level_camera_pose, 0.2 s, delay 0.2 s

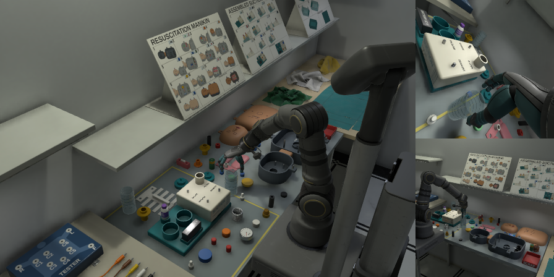R 91 899 1146, 0 100 0, -98 0 18, 64, tips 12 1 104, 20 77 105, 6 77 105. Base. Camera 1018, 0 55 84, 100 0 0
R523725536500600500402500518064t500500500i500500500m500500500 B500500500

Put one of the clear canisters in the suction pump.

R523730537500600500402500518063t500501500i500499500m500499500
